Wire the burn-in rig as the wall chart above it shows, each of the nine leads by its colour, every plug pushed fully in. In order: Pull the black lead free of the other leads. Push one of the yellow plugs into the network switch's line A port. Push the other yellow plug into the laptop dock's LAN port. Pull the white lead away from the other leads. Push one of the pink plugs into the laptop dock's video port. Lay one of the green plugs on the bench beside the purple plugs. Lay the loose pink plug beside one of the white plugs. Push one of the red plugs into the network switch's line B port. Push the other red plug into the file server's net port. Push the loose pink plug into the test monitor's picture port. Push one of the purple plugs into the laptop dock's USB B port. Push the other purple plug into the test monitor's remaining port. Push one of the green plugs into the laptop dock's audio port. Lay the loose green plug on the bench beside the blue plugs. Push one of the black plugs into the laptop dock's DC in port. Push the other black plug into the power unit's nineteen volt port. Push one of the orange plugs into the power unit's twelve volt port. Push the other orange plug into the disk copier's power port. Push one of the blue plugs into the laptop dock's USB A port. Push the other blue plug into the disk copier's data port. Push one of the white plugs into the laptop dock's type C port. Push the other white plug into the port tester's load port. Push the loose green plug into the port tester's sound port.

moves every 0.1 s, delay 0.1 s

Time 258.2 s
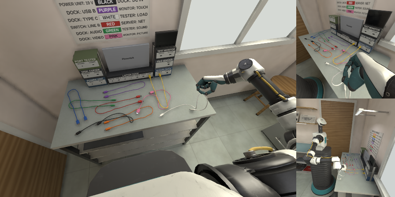C553 R573627350459584466436500577000t517539607i520548607m507544563r490543556l478542551e616583270 E487552

hold
R499499500
R499498501
hold
hold
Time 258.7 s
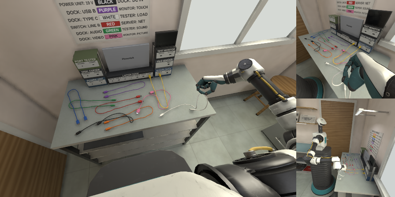C553 R573627351459584466436500577000t517539607i520548607m507544563r490543556l478542551e615583270 E487552

hold
hold
R500501500
R508512501501501499500
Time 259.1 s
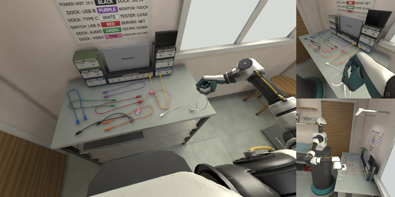C553 R573627351459584466436500577000t517539607i520548607m507544563r490543556l478542551e615583270 E487552

R517524503502502498500
R521531504502502498500
R522532504502502497500
R521532505502502497500
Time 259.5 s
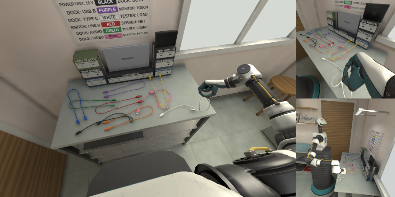C553 R580638353460586469438500579000t517539607i520548607m507544563r490543556l478542551e613588270 E487552

R521532505502502497500
R520532505502502497500
R519532505503502497500
R519533506503502497500
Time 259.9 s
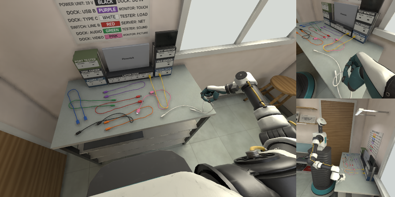C553 R590652355462588472440500580000t517539607i520548607m507544563r490543556l478542551e608595273 E487552

R518532505502502496500
R515528504502502496500
R511523503
R508516502501501498500
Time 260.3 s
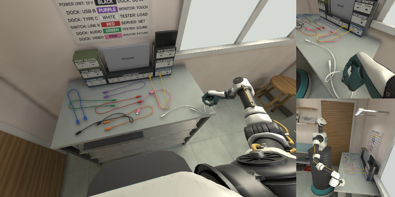C553 R598666358465591476443500582000t517539607i520548607m507544563r490543556l478542551e600600279 E487552

R505510501501501498500i505482484
R502504500t503515491i503490490m500500502r500499502l500499501
Rt501501497i499506498m499499507r500499503l501499503
Rt501490500i498517500r500498508l501497506
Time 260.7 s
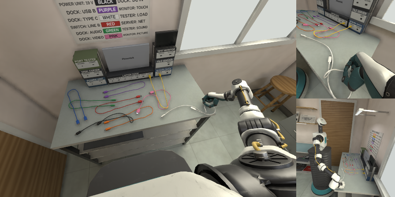C553 R600670358466591477443500582000t517539607i520548607m507544564r490543557l478541552e596601284 E487552

Rt500488501i497518501m499500508r500498507l501498507
Rt499488503i498513502m500500505
Rt499495500i499504501r500500502
Rt500499499m500500502r500500502l500500501
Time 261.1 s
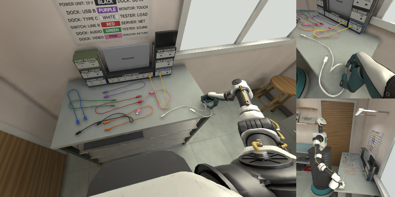C553 R600670359466591477443500583013t517527608i517567608m506543573r490540565l479539559e596601284 E487552

hold
hold
R499496498
R500489497
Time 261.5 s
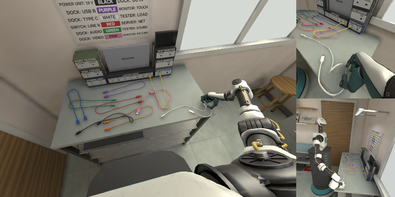C553 R600670358466591477444500583013t517527606i517567608m506543574r490540566l478539560e596601284 E487552

R500480496
R500476496
R499475495
R499476496
